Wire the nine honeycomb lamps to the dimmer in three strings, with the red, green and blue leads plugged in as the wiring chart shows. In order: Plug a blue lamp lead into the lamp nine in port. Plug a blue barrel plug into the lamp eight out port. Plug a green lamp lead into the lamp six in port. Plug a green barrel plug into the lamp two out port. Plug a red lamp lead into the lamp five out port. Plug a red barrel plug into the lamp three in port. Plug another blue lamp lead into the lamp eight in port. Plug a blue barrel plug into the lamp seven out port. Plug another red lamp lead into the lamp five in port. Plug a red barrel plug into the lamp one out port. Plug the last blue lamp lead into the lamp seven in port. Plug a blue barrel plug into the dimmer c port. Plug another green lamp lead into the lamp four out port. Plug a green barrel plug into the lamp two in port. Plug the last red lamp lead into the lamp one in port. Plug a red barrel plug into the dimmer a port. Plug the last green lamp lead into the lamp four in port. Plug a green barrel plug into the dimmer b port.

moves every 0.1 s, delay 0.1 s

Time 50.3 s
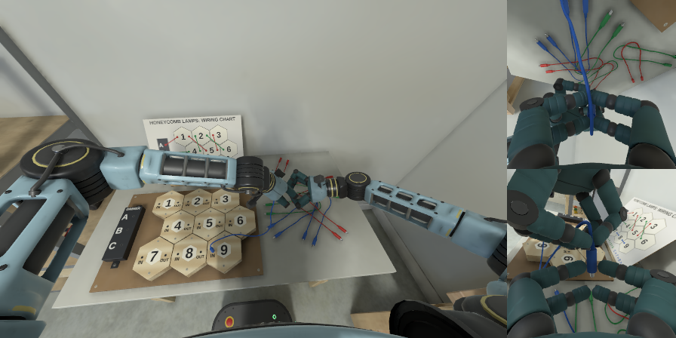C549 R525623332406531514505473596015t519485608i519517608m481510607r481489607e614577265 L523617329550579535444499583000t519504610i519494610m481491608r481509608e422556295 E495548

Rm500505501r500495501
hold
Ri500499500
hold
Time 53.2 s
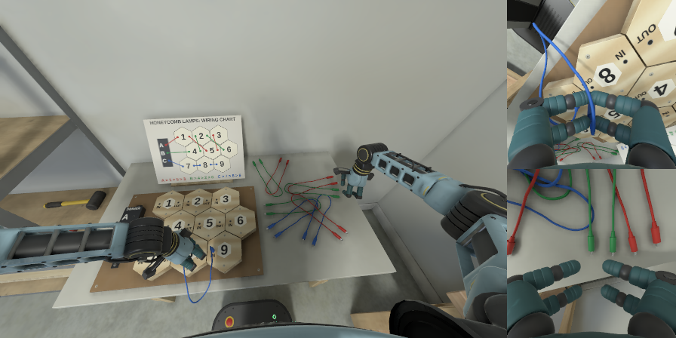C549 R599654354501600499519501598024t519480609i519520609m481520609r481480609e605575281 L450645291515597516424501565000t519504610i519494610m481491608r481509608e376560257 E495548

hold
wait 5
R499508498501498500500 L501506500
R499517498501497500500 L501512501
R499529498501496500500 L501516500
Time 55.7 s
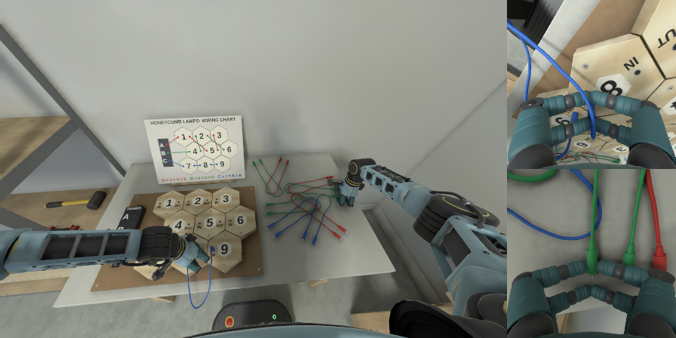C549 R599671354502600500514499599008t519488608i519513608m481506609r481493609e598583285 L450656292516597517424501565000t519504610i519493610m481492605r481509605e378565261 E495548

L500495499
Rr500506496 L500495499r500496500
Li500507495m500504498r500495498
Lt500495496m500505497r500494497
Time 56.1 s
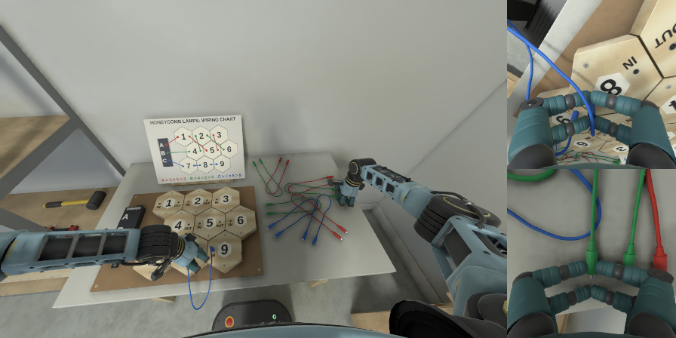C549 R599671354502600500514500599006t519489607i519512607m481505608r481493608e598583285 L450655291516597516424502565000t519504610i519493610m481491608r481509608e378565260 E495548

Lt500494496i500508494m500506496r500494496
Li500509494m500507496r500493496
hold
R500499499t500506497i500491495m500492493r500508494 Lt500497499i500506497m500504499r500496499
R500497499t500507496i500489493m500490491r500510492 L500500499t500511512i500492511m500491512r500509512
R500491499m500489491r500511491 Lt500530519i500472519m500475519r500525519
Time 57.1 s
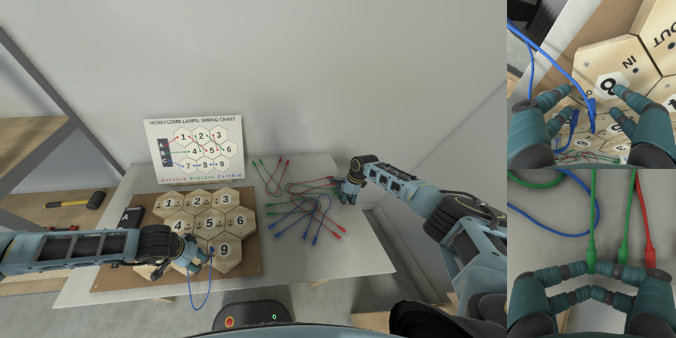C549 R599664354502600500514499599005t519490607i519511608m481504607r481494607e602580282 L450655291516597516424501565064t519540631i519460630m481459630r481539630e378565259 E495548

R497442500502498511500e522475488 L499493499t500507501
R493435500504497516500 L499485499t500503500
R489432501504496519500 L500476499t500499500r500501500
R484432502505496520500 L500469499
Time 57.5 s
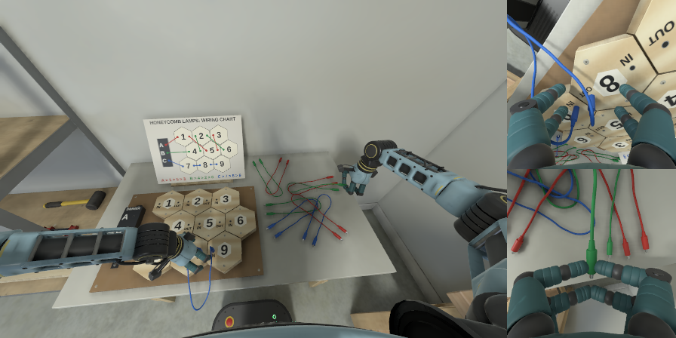C549 R597644354488599504512497599005t519490607i519511608m481504607r481494607e610571277 L450650291516597516424501565073t519546631i519456631m481457631r481544631e377563258 E495548

R480433504505496520500 L500466498
R476435505505496519500 L500465499
R474435506505497518500 L499467499e495486492
R472436506505497518500 L500470501
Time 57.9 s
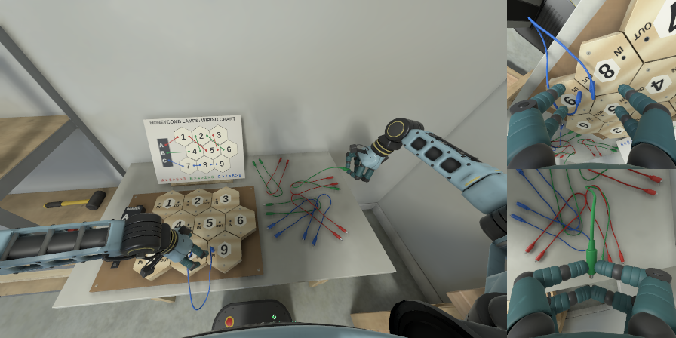C549 R590624356469595508509494599005t519490607i519511608m481504607r481494607e612568275 L450640291516597516424501565072t519544631i519456631m481457631r481544631e375561255 E495548

R471437506505497518500 L500474504
R470438506505497518500 L500477506
R469438506505497517500 L500480507
R469439506505497517500e496491508 L500481507
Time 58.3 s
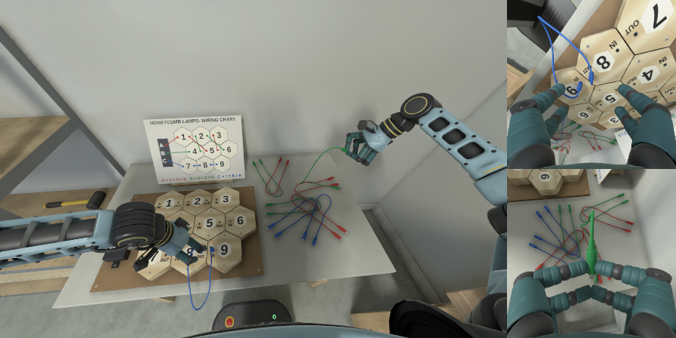C549 R579601359449585513507489599005t519490607i519511608m481504607r481494607e613564276 L450631293516597516424502565072t519544631i519456631m481457631r481544631e374556254 E495548

R468439506506497517500e495491510 L500482506
R468439506506497517500e494491510 L500482505
R468439506506497517500 L500481505
R469439506506497518500 L502476505500506500500
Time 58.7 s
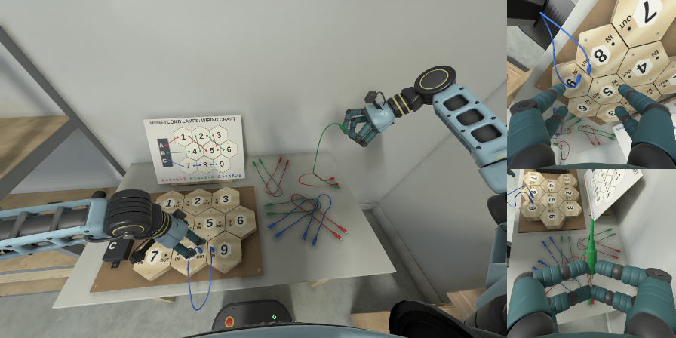C549 R568580361433573516507484598005t519490607i519511608m481504607r481494607e611561279 L450624295516597516424501565072t519544631i519456631m481457631r481544631e374554254 E495548

R470439506507498519500 L507468507500516501500
R471439506507498520500 L514465513500524501500
R473438505508498520500 L522468521500527501500e516482531
R477437505509498522500 L527474528500525501500
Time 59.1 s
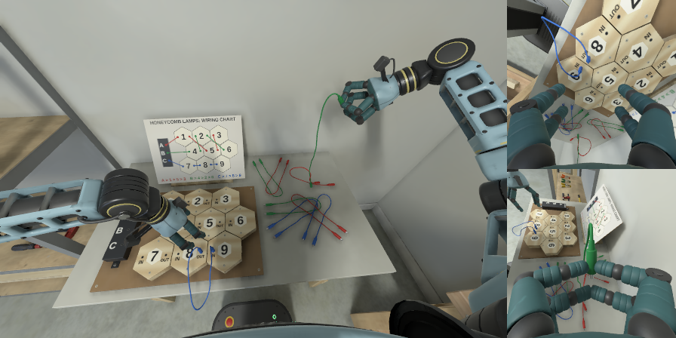C549 R558559364419555520508478597005t519490607i519511608m481504607r481494607e608559283 L454614299518598512440501580072t519544631i519456631m481457631r481544631e377550259 E495548

R481436504510498524500 L531479533500523500500
R485444500509498522500 L533484534500522500500t500493491i500512485m500512485r500488485
R487460494e499498501 L535487534501521499500t500485483i500515482m500515482r500485482
R485475486503499507500 L536490532501521499500t500486483i500513484r500487484
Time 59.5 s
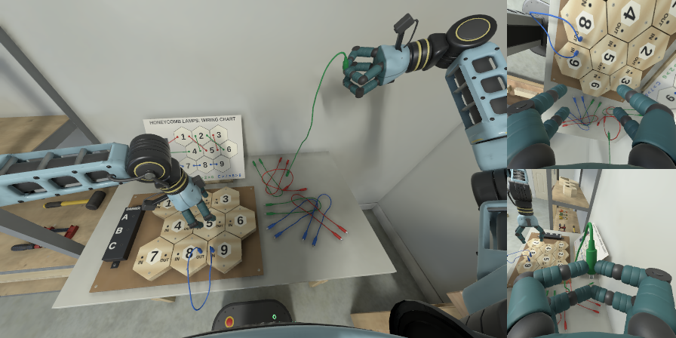C549 R552540365408533522512471595005t519490607i519511608m481504607r481494607e606558285 L465608310520598506463501593054t519536623i519466621m481466621r481534621e386546272 E495548

R481484479 L539492529502522499500t500499499i500501500m500501500r500499500
R476488473 L536495523502521499500t500499497i500502496m500502496r500498496
R470489467 L530496516502517498500t500497497i500504497m500505497r500496497
R465489463 L520498508501512498500t500490494i500513493m500513493r500487493
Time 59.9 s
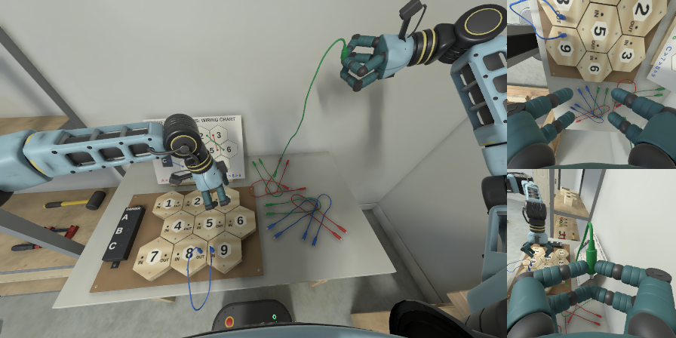C549 R546536359407531522513470595005t519490607i519511608m481504607r481494607e608558282 L476606319521598503485501599044t519531616i519471616m481471616r481530616e395545281 E495548

R462488460 L511499502t500500499i500501499m500501499r500499499
R461488459 L503500500t500496498i500506497m500505497r500494497
R461488459 Lt500503499i500495500m500494500r500505500
R462488459e506494492 Li500495500
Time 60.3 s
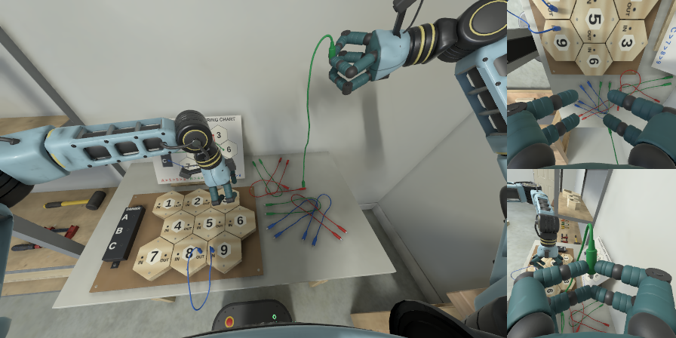C549 R534532346407531522513470595005t519490607i519511608m481504607r481494607e612559277 L480605320523597501492500600032t519525612i519477612m481477612r481523612e399546285 E495548

R462488460 L499500499m500495501
R465488462
R468488466
R474488471
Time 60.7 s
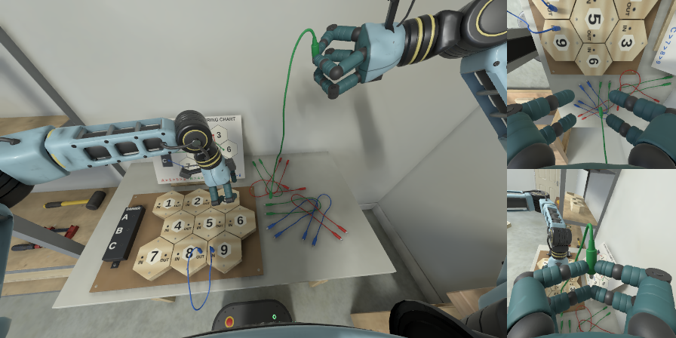C549 R522528334407531522513470595005t519490607i519511608m481504607r481494607e614556275 L480606320523597501492500600039t519528612i519472612m481472612r481527612e399546285 E495548

R480488478
R486490485
hold
hold
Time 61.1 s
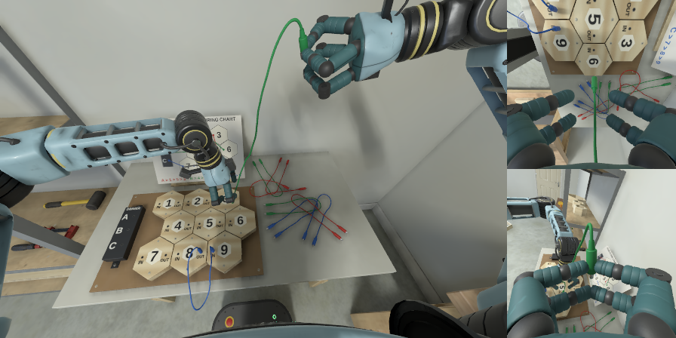C549 R515524327407531522513470595005t519490607i519511608m481504607r481494607e613555276 L480606320523597502492500600039t519528612i519472612m481472612r481527612e400546285 E495548

hold
hold
hold
hold
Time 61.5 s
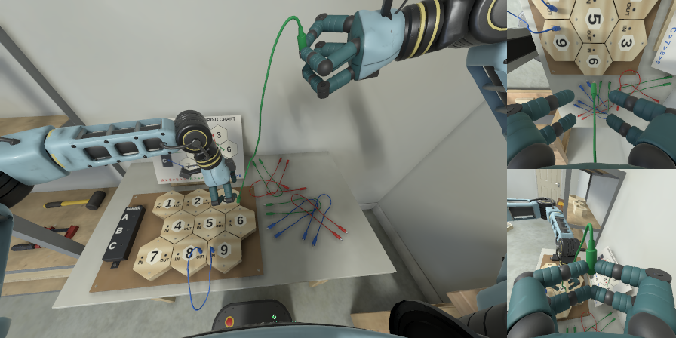C549 R515524327407530522513470595005t519490607i519511608m481504607r481494607e613554277 L480606320523597502492500600039t519528612i519472612m481472612r481527612e399546285 E495548

hold
hold
hold
hold
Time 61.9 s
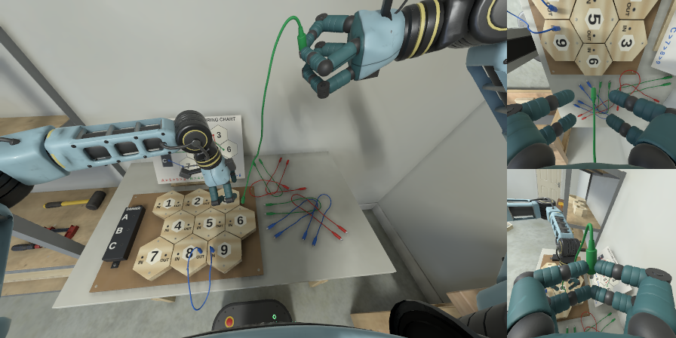C549 R515524327407530522512470595005t519490607i519511608m481504607r481494607e613554277 L480606320523597502492500600039t519528612i519472612m481472612r481527612e399546285 E495548

hold
hold
hold
hold
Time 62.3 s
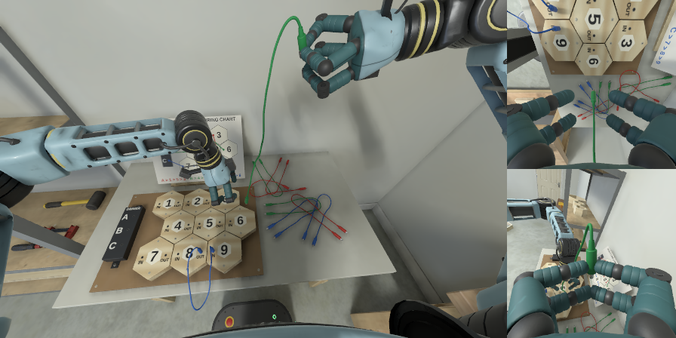C549 R515524327407530522512470595005t519490607i519511608m481504607r481494607e613554277 L480606320523597502492500600039t519528612i519472612m481472612r481527612e399546285 E495548

hold
hold
hold
hold
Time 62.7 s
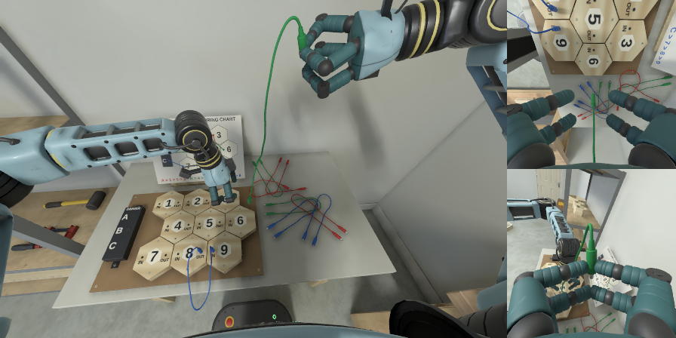C549 R515524327407530522512470595005t519490607i519511608m481504607r481494607e613554277 L480606320523597502492500600039t519528612i519472612m481472612r481527612e399546285 E495548

hold
hold
hold
R495499498 L502504499t500492497i500508497m500508497r500493497
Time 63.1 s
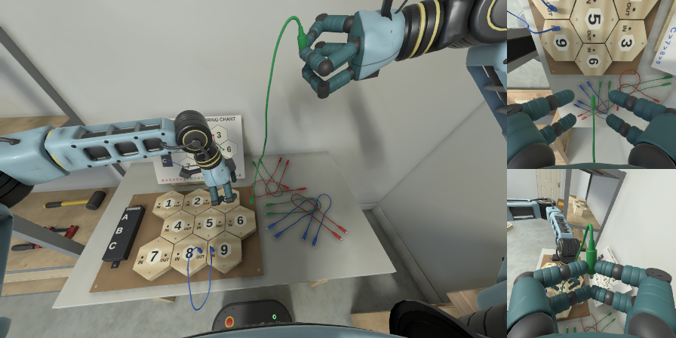C549 R515524327407530522512470595005t519490607i519511608m481504607r481494607e613554277 L480606320523597502492500600039t519528612i519472612m481472612r481527612e399546285 E495548

R491499497 L504511500t500497499i500504499m500504499r500496499
R486499497 L508520500t500499498i500501498m500501498r500499498
R484500497 L512528501t500497498i500502498m500501498r500498498
R485500497 L514532501501500501500t500495497i500506496m500506496r500494496
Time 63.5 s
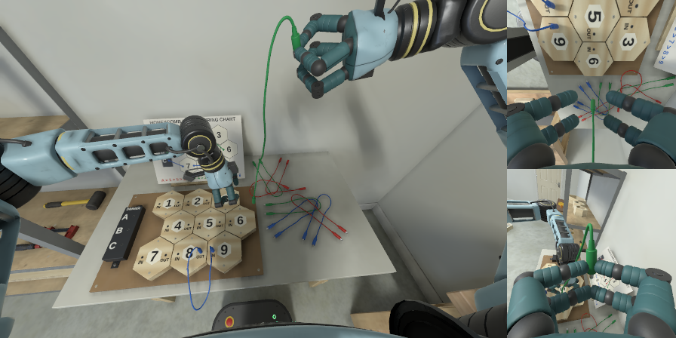C549 R512524326407530522512470595005t519490607i519511608m481504607r481494607e612554278 L482610321523597501492500600032t519524610i519476610m481476610r481524610e401547286 E495548

R487499498t500507497i500488491 L514532501t500492496i500512494m500512494r500488494
R492499498 L512526500t500499500i500503499m500503499r500497499
L509520499t500501502i500498502m500499502r500502502e511505506
L505513500i500496503m500496503e505504503
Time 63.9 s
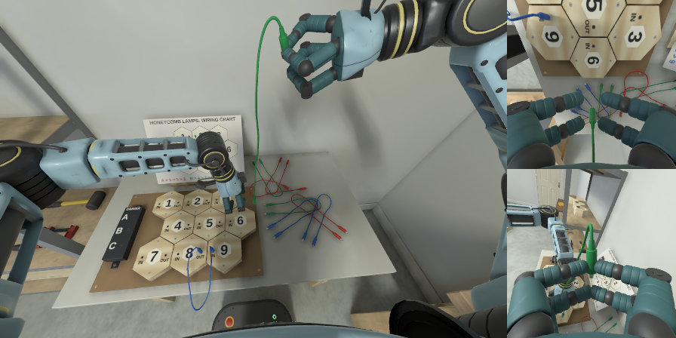C549 R508524326407531522512470595005t519490608i519511608m481504607r481494607e610554281 L487620321522598502492500600019t519519608i519483607m481483607r481517607e406552289 E495548

Le504502502
L501503499
hold
Rt500507495
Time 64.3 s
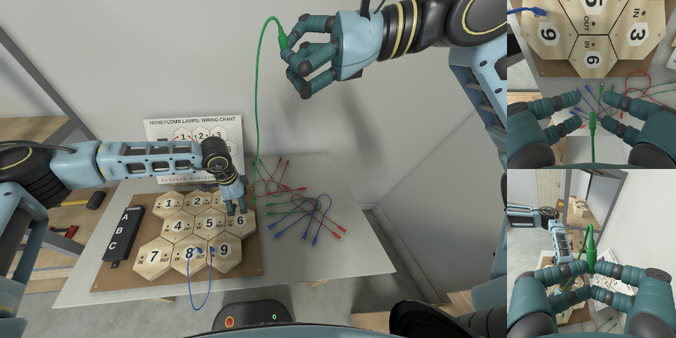C549 R508524326407530522512470595005t519490609i519511608m481504607r481494607e610554281 L488623322522598502492500600023t519520609i519480609m481480609r481520609e407553290 E495548

hold
hold
hold
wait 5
L504498500499500499500
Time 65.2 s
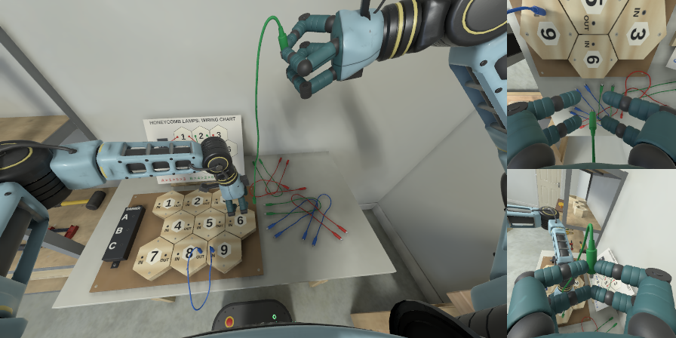C549 R508524326407530522512470595005t519490608i519511608m481504607r481494607e610554281 L488623321522598502492500600024t519520609i519480609m481480609r481520609e407553290 E495548

L509498501
L514498502499500499500
L516498502499500499500t500495500i500505500m500505500r500495500
L515498501
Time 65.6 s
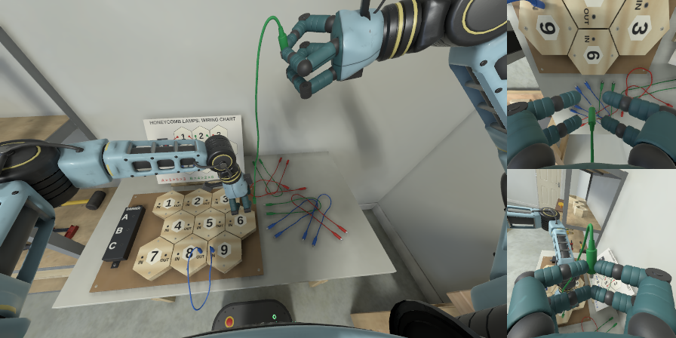C549 R508524326407530522513470595005t519490608i519511608m481504607r481494607e610554281 L492622322523597501492501600022t519519609i519481609m481481609r481519609e411553291 E495548

L511499500t500495500i500505500m500505500r500495500
L506499499t500495500i500505500m500505500r500495500
L502499499t500495500i500505500m500505500r500495500
Lt500495500i500505500m500505500r500495500
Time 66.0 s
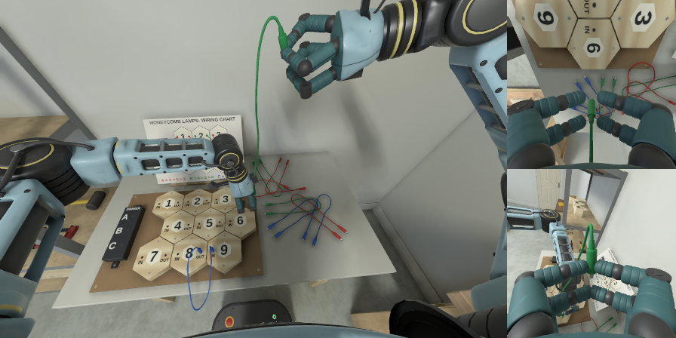C549 R508524326407530522512470595005t519490608i519511608m481504607r481494607e610554281 L495622323523597500492502600008t519512609i519487609m481487609r481513609e413553292 E495548

Lt500495500i500505500m500505500r500495500
Lt500495500i500505500m500505500r500495500
Lt500495500i500505500m500501500r500499500
Lt500495500i500505500m500500499r500500499
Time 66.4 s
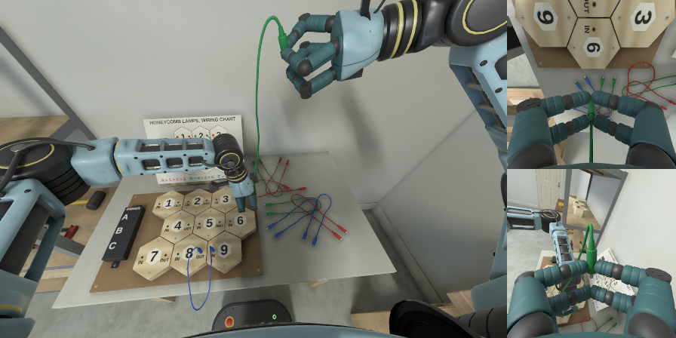C549 R508524326407530522512470595005t519490608i519511608m481504607r481494607e610554281 L495622323523597500492501600000t519506610i519493609m481491610r481509610e413553292 E495548

Lt500494500i500505500
Lt500495499i500506499m500500499r500500499
Li500507498
Rt500507494i500489492 Lt500497496i500505495m500503498r500497498
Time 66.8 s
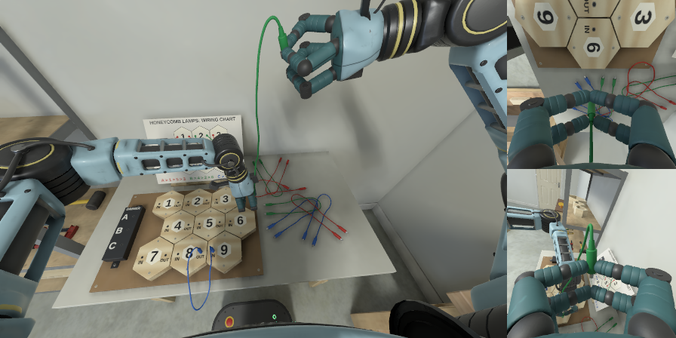C549 R508524326407530522512470595005t519490608i519511608m481504607r481494607e610554281 L495622323523597500492501600000t519504612i519493612m481490609r481510609e413553292 E495548

Lt500495495i500507494m500505497r500495497
Lt500497496i500504495m500503498r500497498
Lt500495496i500507494m500505497r500495497
Lt500493494i500510492m500507495r500493495
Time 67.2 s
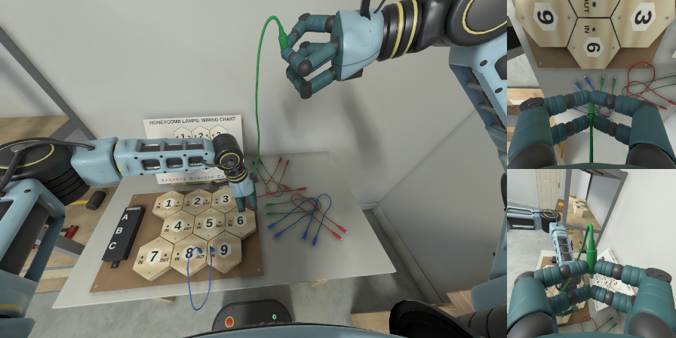C549 R508524326407530522512470595005t519490608i519511608m481504607r481494607e610554281 L495622323523597500492501600000t519504610i519493610m481491609r481509609e413553292 E495548

Lt500493495i500510493
B504500500
B514499500
B525499500
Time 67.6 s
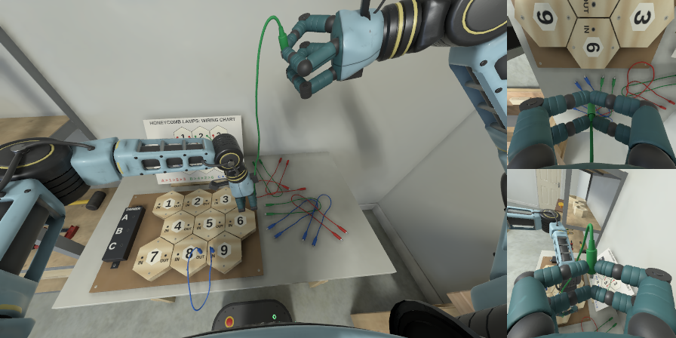C549 R508524326407530522513470595005t519490608i519511608m481504607r481494607e610554281 L495622323523597501492501600000t519504610i519493610m481491608r481509608e413553293 E495548

B532499500
B532499500
B523499500
hold
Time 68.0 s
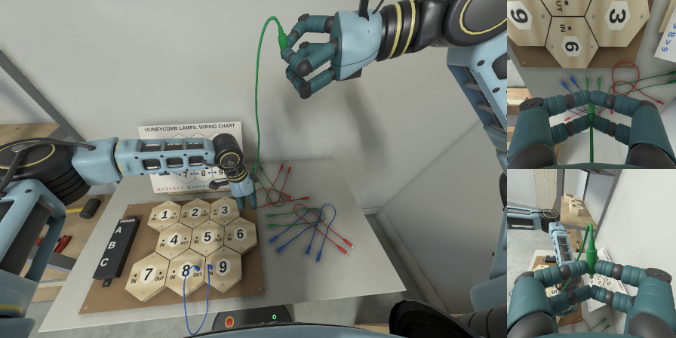C549 R508525326407531521512471595005t519490608i519511608m481504607r481494607e610554278 L495623322523597500492502600000t519504610i519493610m481491608r481509608e413553290 E495548

hold
L500496491
hold
hold
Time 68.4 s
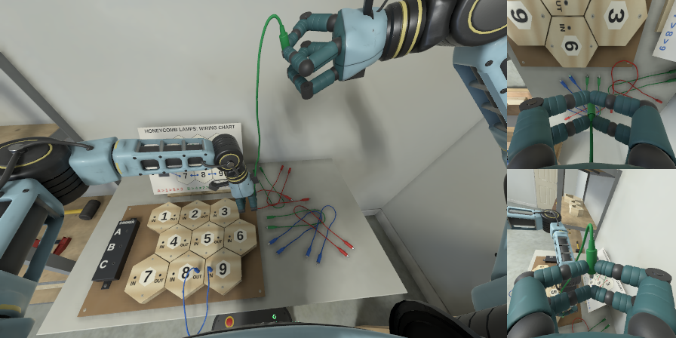C549 R508523325407530522513469594005t519490608i519511608m481504607r481494607e610554282 L495621323523597501492501600000t519504610i519493610m481491608r481509608e413553294 E495548

hold
hold
hold
hold
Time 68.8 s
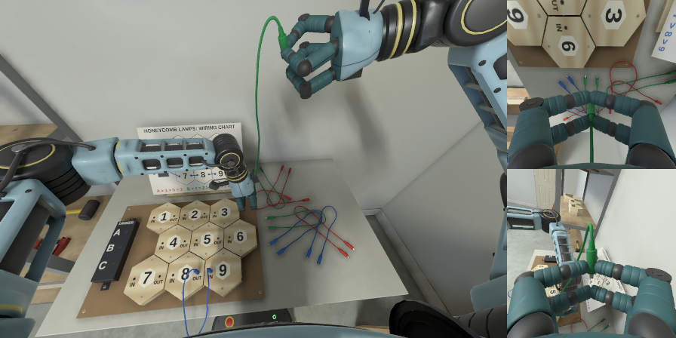C549 R508524326407530522512471595005t519490608i519511608m481504607r481494607e610554280 L495622322523597500492502600000t519504610i519493610m481491608r481509608e413553291 E495548

hold
hold
hold
hold
